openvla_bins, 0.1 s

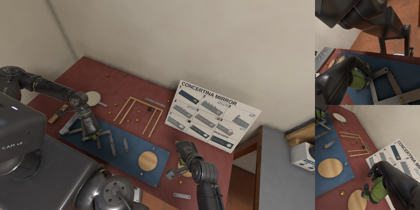R 98 230 669, -6 54 84, -20 -83 52, 10, tips 18 29 106, 18 65 108, 6 43 74, -10 40 66, -21 39 60. L -351 167 808, -4 57 82, -45 -75 49, 0, tips 14 -39 123, 23 -52 125, 6 -56 126, -10 -42 56, -22 -41 51. Base. Camera 838, 6 -54 -84

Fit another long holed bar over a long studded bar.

128 128 128 128 128 128 28 128 128 128 128 128 128 128 128 128 128 128 128 128 128 128 128 129 129 128 128 128 0 128 128 128 128 128 128 128 128 128 128 128 128 128 128 128 128 128 128
